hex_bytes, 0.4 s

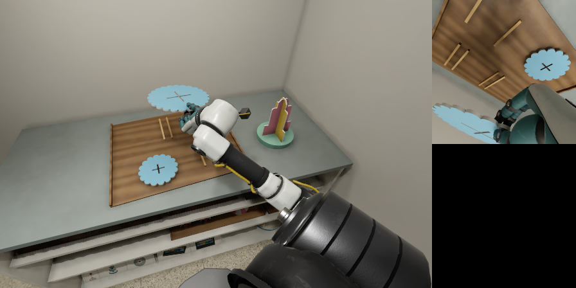R -89 403 566, -46 -5 88, -21 98 -5, 0, tips 15 39 125, 24 53 126, 7 55 125, -10 43 56, -22 41 51. Base. Head -45 45. Camera 678, 0 71 70, 100 0 0

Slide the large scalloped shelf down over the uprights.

7E1806809800800800FFF80080080080080080080080080080080080080080080078A69C73A800800
